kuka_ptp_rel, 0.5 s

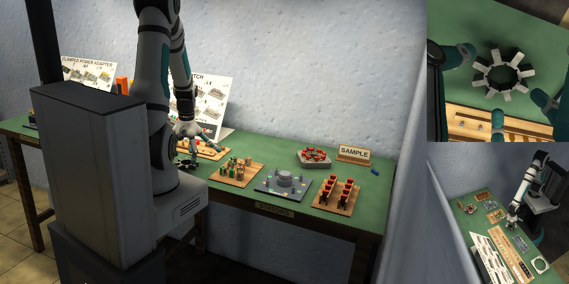R joints -30 16 127 0 37 -35, 419 206 52, 0 0 -100, 42 91 0, 87, tips 0 -51 147, 113 -37 129, 31 41 147, -31 41 147, -113 -37 129. Torso joints 630. Base. Camera -477 -632 644, 72 57 -40, 62 -78 0

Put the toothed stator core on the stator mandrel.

PTP_REL {A1 -0.18, A2 4.50, A3 0.06, A4 -0.01, A5 -4.57, A6 0.19}
GRIP(86.5)
